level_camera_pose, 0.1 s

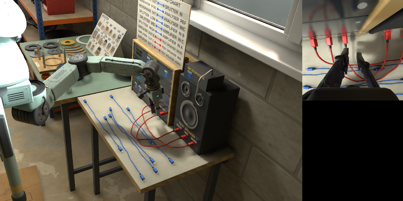R 85 858 1296, 19 98 9, 41 1 -91, 21. Base. Camera 954, 4 52 85, 100 -7 0
R521714574519598509541501409021 B500500500

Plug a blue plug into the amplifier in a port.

R524713567520598506526500403021
